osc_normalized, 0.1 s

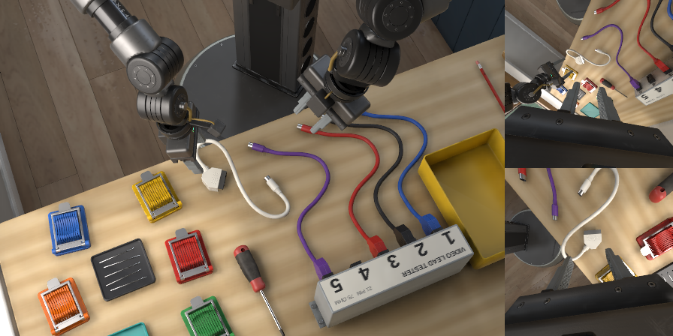R 471 147 110, -11 20 -97, 88 47 0, 60. L 409 359 351, 13 -34 -93, 28 91 -30, 33. Camera 974 600 1417, -37 -23 -90, -50 86 -2

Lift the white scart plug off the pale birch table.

[0.002, 0.030, -0.034, 0.004, -0.001, -0.053, -0.09, 0.010, -0.019, -0.004, -0.002, -0.009, 0.000, 0.40]
